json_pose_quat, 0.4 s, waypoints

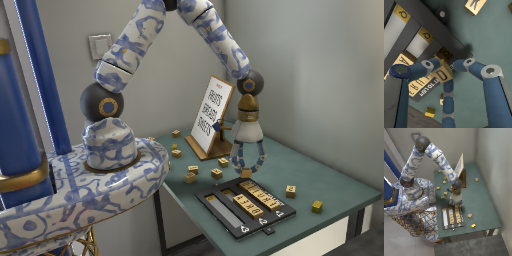R 408 -147 73, -10 0 -100, 97 22 -9, 29, tips 0 -23 146, 16 9 145, -22 13 147. Base. Camera -68 -804 523, 40 84 -36, 89 -46 -8
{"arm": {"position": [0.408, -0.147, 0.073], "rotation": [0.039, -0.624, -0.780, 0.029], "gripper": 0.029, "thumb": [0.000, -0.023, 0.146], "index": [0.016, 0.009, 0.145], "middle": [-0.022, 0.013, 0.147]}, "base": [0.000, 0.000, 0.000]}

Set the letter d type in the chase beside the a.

{"arm": {"position": [0.346, -0.176, 0.065], "rotation": [0.059, -0.506, -0.860, 0.033], "gripper": 0.014, "thumb": [0.000, -0.019, 0.145], "index": [0.016, 0.009, 0.144], "middle": [-0.017, 0.007, 0.145]}}
